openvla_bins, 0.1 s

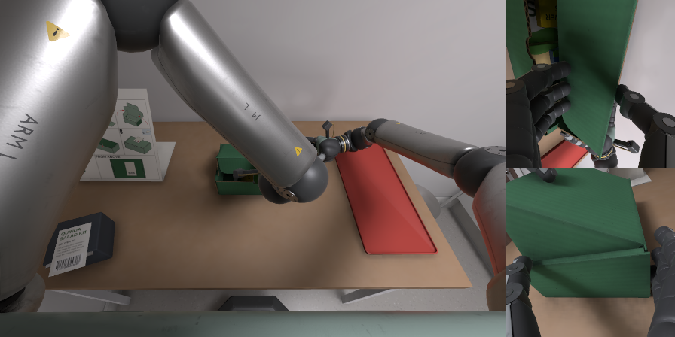R 139 -37 702, -96 27 1, -17 -61 77, 126, tips 0 -75 145, 23 73 146, 0 73 146, -23 72 147. L 49 -15 611, 1 -17 98, 0 -98 -17, 44, tips 0 33 145, 23 -29 147, 0 -29 147, -23 -29 147. Base. Head 0 52. Camera 1406, 0 -61 -79

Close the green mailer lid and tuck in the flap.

128 128 128 128 128 128 255 128 128 128 128 128 128 128 128 128 128 128 128 128 132 130 127 128 128 62 128 128 128 128 128 128 128 128 128 128 128 128 128 128 128 128 128
